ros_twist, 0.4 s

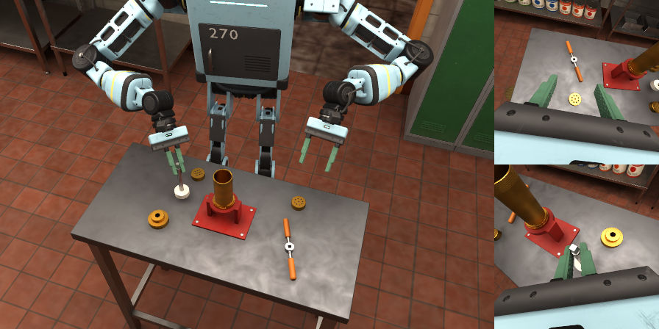R 509 -125 133, 63 37 -68, 51 -86 0, 13. L 486 270 197, 71 -22 -67, -30 -96 1, 66. Base. Camera 1328 171 1140, -65 -7 -76, -13 99 1

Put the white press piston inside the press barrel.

right_twist: {linear: {x: 0.007, y: 0.013, z: 0.212}, angular: {x: 0.00, y: 0.00, z: 0.02}}
right_gripper: {position: 0.000}
left_twist: {linear: {x: 0.000, y: 0.000, z: 0.000}, angular: {x: 0.00, y: 0.00, z: 0.00}}
left_gripper: {position: 0.066}
cmd_vel: {linear: {x: 0.000, y: 0.000}, angular: {z: 0.000}}
